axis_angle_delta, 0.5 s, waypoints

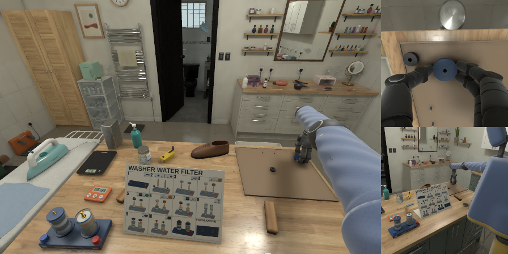R 809 -937 30, 0 0 -100, -91 41 0, 50, tips 0 -36 176, 15 36 178, -15 36 178. Base. Camera 145 -33 781, 83 -22 -51, -25 -97 0

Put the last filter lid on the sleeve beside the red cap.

position: 0.0 0.0 2.1; rotation: -0.26 -0.78 -0.57 0.2; gripper: 3.4; thumb: 0.0 1.0 -0.2; index: 0.0 -0.8 -0.1; middle: 0.0 -0.9 -0.2
